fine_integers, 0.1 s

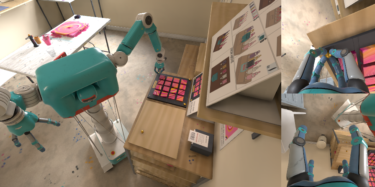R 342 -242 1268, 0 1 -100, 0 100 1, 126, tips 0 -73 123, 72 0 123, 0 72 123, -72 0 123. L 18 649 884, -1 1 -100, 51 86 1, 13, tips 0 13 122, 13 0 123, 0 -13 122, -13 0 123. Base. Camera 775 -26 1781, -55 33 -76, 56 83 -4
34203,-24199,126794,-11,-31372,-149,12610,0,-7255,12322,7238,0,12328,0,7237,12328,-7238,0,12328,1840,64916,88399,-8204,-30235,-141,1263,0,1336,12232,1283,0,12287,0,-1267,12232,-1295,0,12264,0,0,0

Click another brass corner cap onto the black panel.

34202,-24195,126793,-11,-31366,-147,12610,0,-7253,12323,7235,0,12329,0,7235,12329,-7235,0,12329,1875,64919,87895,-8208,-30236,-149,11,0,283,11658,-411,100,11298,0,290,11376,306,100,11363,0,14,0
